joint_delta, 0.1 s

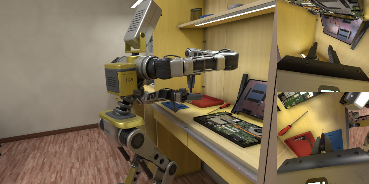R joints 94 42 -83 118 97 -97 10, 373 -130 165, 1 1 -100, -92 40 -1, 13. L joints 32 -3 -89 109 -34 -42 61, 260 -274 140, 46 -89 0, 89 46 0, 36. Torso joints 311. Base. Camera -572 -837 399, 58 78 -22, 80 -60 -5

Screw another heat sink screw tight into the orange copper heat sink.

R487628522565507482298487 L500500500500499500500500
